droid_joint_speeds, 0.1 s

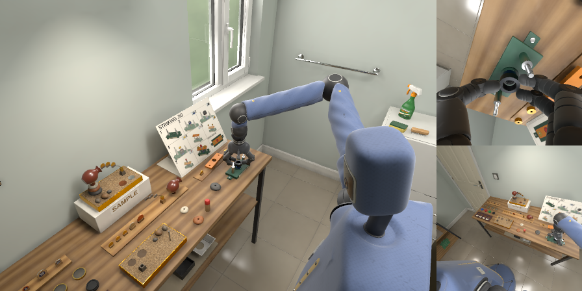R joints 124 61 -129 114 -82 -3 113, 680 -524 48, 10 -22 -97, 90 43 0, 30, tips 0 -28 158, 15 25 161, -15 24 160. Torso joints 566. Base. Camera 120 515 995, 45 -68 -58, -83 -55 0

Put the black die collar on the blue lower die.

[-0.04, 0.00, 0.00, -0.01, 0.03, -0.03, 0.00, 0.90, 0.000, 0.000, 0.000, 0.000, 0.000, 0.000, 0.000, 0.000, 0.000, 0.000, 0.000, 0.000, 0.00]
